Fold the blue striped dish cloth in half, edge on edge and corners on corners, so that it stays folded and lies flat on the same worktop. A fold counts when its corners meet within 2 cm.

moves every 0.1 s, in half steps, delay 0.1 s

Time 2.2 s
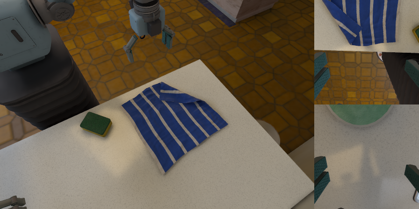C561 R390648242500600500415500448120e360610291 L495603359500600500415500447120e460535407

hold
L501500503500498500500
L507498511498492499500
L517496526496480500500
L528496544495468501500
L539500561492454502500
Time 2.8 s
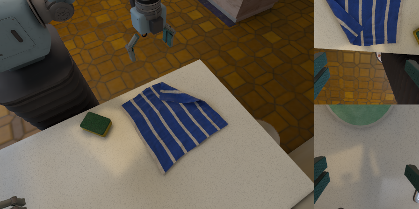C561 R390649242500600500415500448120e360610291 L497603362500600498419499442120e461536411

L546508572492442502500
L549520579491432504500
L549536579491424508500
L547554571491416511500
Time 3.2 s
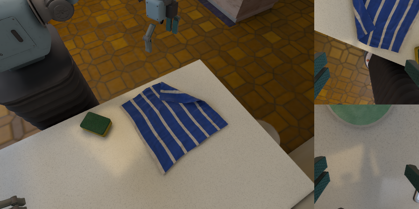C561 R390648242500600500415500447120e360610291 L507605378499599489453490412120e470553433

L540570555494414515500
L533582535494414519500
L524590511495416520500
L514594487496416523500e526640487
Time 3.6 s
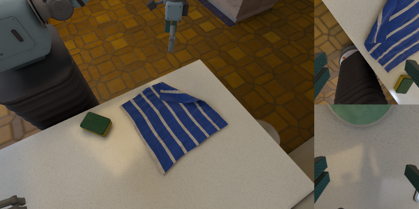C561 R390648242500600500415500447120e360610291 L514618387496598481505481402120e476573441

L504586465499424522500e520626465
L495578449501432523500e515618449
L489562438502442522500e511600437
L486550437503450520500
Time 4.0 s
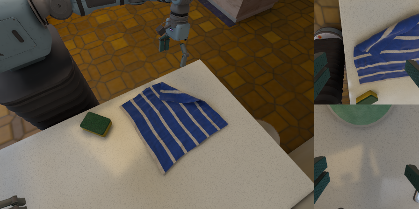C561 R390648242500600500415500448120e360610291 L516637380490596474563486424120e480605432

L486534444501462514500
L489522455501472510500
L492512470501484505500
L495504488501492503500
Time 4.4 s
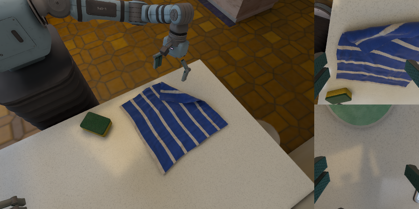C561 R390649242500600500415500448120e360610291 L514644370487595472581494441120e481613424

hold
hold
hold
L499512495501502503487
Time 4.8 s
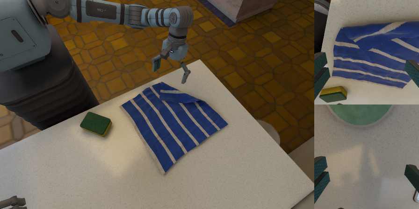C561 R390648242500600500415500447120e360610291 L513644368487595472583495444120e481615422

L499528490501504505464
L497542485503504506500
L497548482505504507460
L497552482504504509468
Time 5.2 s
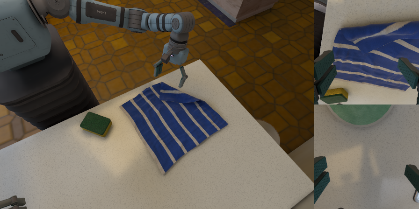C561 R390648242500600500415500447120e360610291 L513651366483595474582499442083e480619416

L495554481504504509472
L494550483505504507500
L493544484503504506489
L493536489502502504500
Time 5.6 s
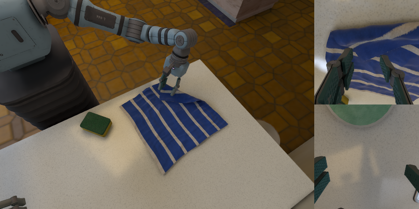C561 R390648242500600500415500447120e360610291 L512660363475594477580506440044e479623409

L495528493
L496520495
L497514498
hold
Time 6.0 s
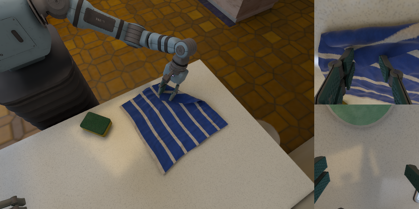C561 R390649242500600500415500447120e360610291 L511667361473594478579508439043e478626406

L498504499
hold
hold
L500502500502496501490
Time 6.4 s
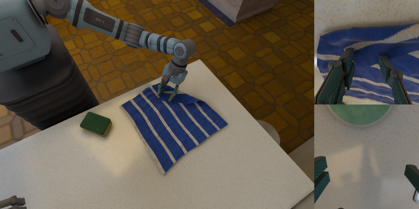C561 R390648242500600500415500447120e360610291 L510667361474594478579508439043e477626406

L500502500501494503490
L501502498502492504490
L501502498502490504490
L501502498503488502500
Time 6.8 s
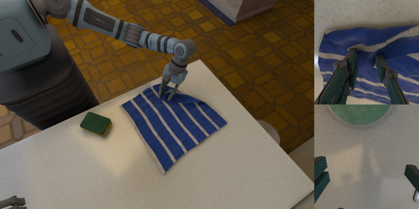C561 R390648242500600500415500448120e360610291 L511667360473594478582510443028e477626406

L500502500503486502493
L500502500504484505500
L503502499504484505494
L503502499504484505500
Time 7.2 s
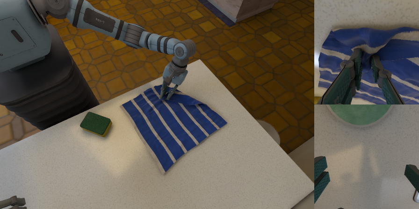C561 R390648242500600500415500448120e360610291 L511667360473594478587514452014e477626405

L501500498503484502497
L501500498503488502500
L500500500502492501495
L500502500502494501500
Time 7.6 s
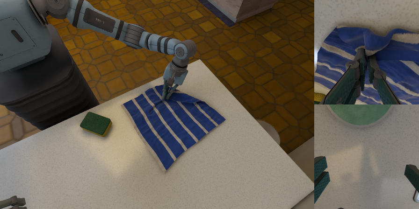C561 R390648242500600500415500447120e360610291 L511667360473594478590517461003e477626405

L500500500502494501500
L500500500502494501500
L500500500502494501500
L502490504500496500500
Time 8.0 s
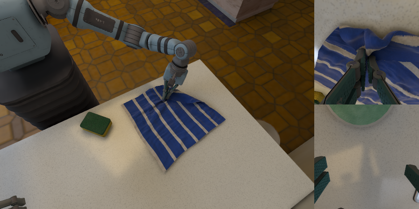C561 R390648242500600500415500447120e360610291 L511667360474594478592518465003e477626405

L504478505497500498500
L507466508495500497500
L508460509495500497500
L507464508494500499500
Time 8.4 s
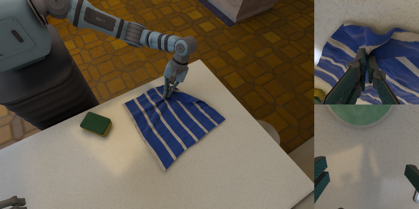C561 R390649242500600500415500447120e360610291 L512662361476594476593515466003e479624408

L504474505
L502486504498500499500
L500494500
hold
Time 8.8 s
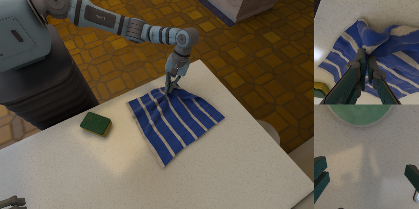C561 R390648242500600500415500447120e360610291 L513658362476594474593514465003e479622410

hold
hold
L500506500
L498516499502502501500
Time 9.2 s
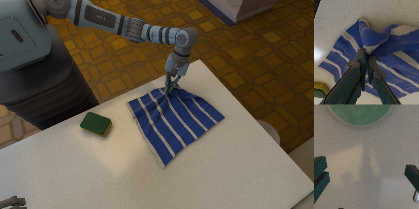C561 R390648242500600500415500447120e360610291 L513658362476594474593514465003e479622410

L497524498502504501500
L498528496503506499500
L498530496503506499500
L496530495503506499500
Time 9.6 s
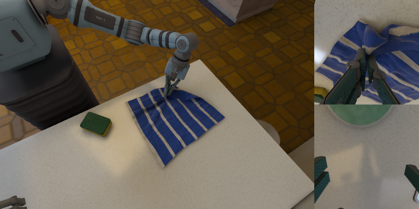C561 R390648242500600500415500447120e360610291 L513663362475594476591515462003e479624408

L497524498
L498516499502502501510
L500508500500504500507
L500502500498506499517
